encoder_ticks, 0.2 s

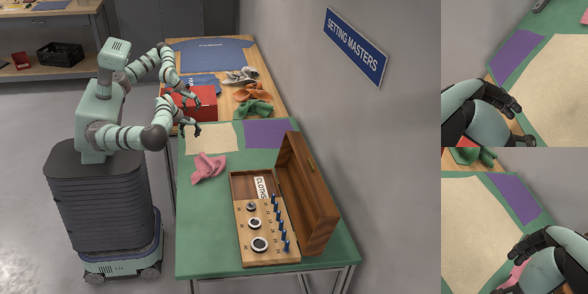R joints 115 68 -80 136 99 -95 119, 455 -102 952, 0 0 -100, 99 12 0, 43, tips 12 8 105, 18 63 105, 4 64 105. L joints 110 68 -72 134 102 -100 118, 466 107 962, 0 -1 -100, -99 10 0, 33, tips 13 -17 104, 18 -62 105, 3 -63 105. Torso joints 143. Base. Camera 482 -1397 1847, 7 80 -60, 100 -10 -2
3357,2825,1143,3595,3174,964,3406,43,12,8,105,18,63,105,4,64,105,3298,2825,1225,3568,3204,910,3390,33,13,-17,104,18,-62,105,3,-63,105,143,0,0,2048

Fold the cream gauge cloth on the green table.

3337,2816,1131,3602,3141,966,3423,40,13,14,104,18,59,105,4,62,105,3275,2818,1215,3582,3169,916,3402,23,13,-21,104,18,-59,105,3,-61,105,143,0,0,2048
